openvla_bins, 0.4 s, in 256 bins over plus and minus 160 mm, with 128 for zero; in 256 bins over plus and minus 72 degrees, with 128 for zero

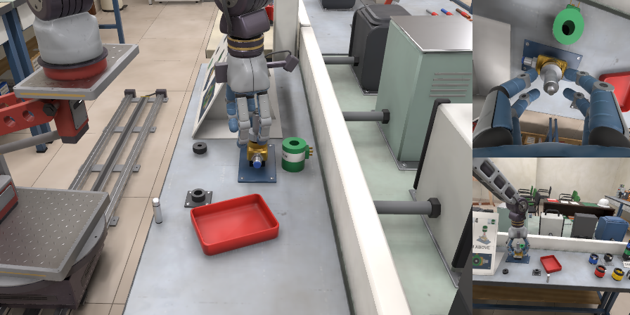R 20 -48 789, 3 84 54, 23 52 -82, 41, tips 19 -28 147, 18 28 147, -18 28 146, -18 -28 146. Base. Camera 463, -2 -84 -54

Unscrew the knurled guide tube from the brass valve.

130 122 137 130 197 172 82 128 128 128 128 128 128 128 128 128 128 128 128 128 128 128
